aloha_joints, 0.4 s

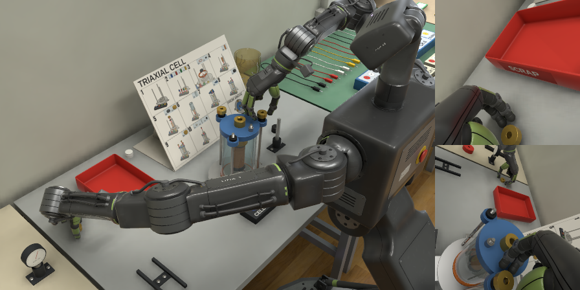R joints 111 30 -89 124 89 -64 43, 349 17 228, -2 -6 -100, 56 83 -6, 31, tips 15 24 124, 24 70 125, 6 70 125, -10 40 65, -21 39 59. L joints 84 59 -109 43 142 -51 -66, 561 525 16, 0 -1 -100, -87 50 0, 38, tips 15 -20 124, 24 -73 125, 6 -73 125, -10 -40 66, -22 -39 59. Torso joints 364. Base. Camera -288 909 965, 53 -59 -62, -74 -67 1
[1.472, 1.033, -1.899, 0.743, 2.471, -0.898, -1.151, 0.40, 0.015, -0.020, 0.124, 0.024, -0.073, 0.125, 0.006, -0.073, 0.125, -0.010, -0.040, 0.066, -0.022, -0.039, 0.059, 1.939, 0.525, -1.548, 2.160, 1.548, -1.124, 0.744, 0.32, 0.015, 0.024, 0.124, 0.024, 0.070, 0.125, 0.006, 0.070, 0.125, -0.010, 0.040, 0.065, -0.021, 0.039, 0.059, 0.364, 0.000, 0.000, 0.000]

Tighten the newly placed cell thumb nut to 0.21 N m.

[1.471, 1.033, -1.899, 0.743, 2.471, -0.898, -1.152, 0.40, 0.015, -0.020, 0.124, 0.024, -0.073, 0.125, 0.006, -0.073, 0.125, -0.010, -0.040, 0.065, -0.021, -0.039, 0.059, 1.678, 0.490, -1.333, 1.907, 1.933, -1.254, -0.308, 0.32, 0.015, 0.024, 0.124, 0.024, 0.070, 0.125, 0.006, 0.070, 0.125, -0.010, 0.040, 0.065, -0.021, 0.039, 0.059, 0.364, 0.000, 0.000, 0.000]
